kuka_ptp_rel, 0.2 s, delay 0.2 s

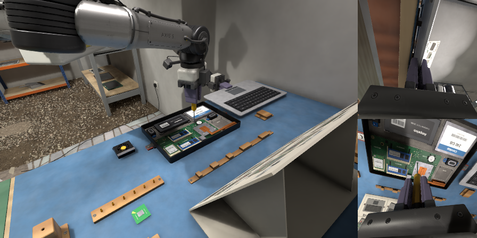R joints 92 32 -106 96 91 -75 -103, 542 -138 136, 0 0 -100, 24 97 0, 16. L joints 54 43 -95 70 -120 -36 100, 639 231 12, 75 -66 0, 0 0 100, 5. Torso joints 295. Base. Camera 659 -672 406, -26 80 -54, 96 26 -7

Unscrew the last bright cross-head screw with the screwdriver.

R: PTP_REL {A1 0.15, A2 0.08, A3 -0.21, A4 0.07, A5 0.09, A6 0.16, A7 -8.17}
R: GRIP(0.0)
L: GRIP(0.0)
